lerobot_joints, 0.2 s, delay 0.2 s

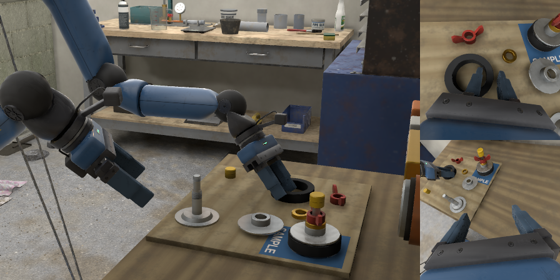R joints 28 -5 127 37 -92 139, 479 -273 978, 63 35 -69, 44 -89 -5, 94. L joints -9 20 72 14 -52 159, 686 80 838, 61 -28 -74, -42 -91 0, 34. Torso joints 696. Camera 781 -1082 1331, -21 93 -31, 98 22 0
{"right_j1.pos": 27.7, "right_j2.pos": -5.3, "right_j3.pos": 127.5, "right_j4.pos": 37.1, "right_j5.pos": -92.1, "right_j6.pos": 138.7, "right_grip.pos": 100, "left_j1.pos": -8.8, "left_j2.pos": 19.8, "left_j3.pos": 72.0, "left_j4.pos": 13.7, "left_j5.pos": -51.7, "left_j6.pos": 159.2, "left_grip.pos": 36, "t1.pos": 696.1}

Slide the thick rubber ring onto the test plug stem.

{"right_j1.pos": 27.7, "right_j2.pos": -5.3, "right_j3.pos": 127.4, "right_j4.pos": 37.1, "right_j5.pos": -92.0, "right_j6.pos": 138.7, "right_grip.pos": 100, "left_j1.pos": -8.7, "left_j2.pos": 19.7, "left_j3.pos": 72.0, "left_j4.pos": 13.8, "left_j5.pos": -51.6, "left_j6.pos": 159.1, "left_grip.pos": 0, "t1.pos": 696.1}
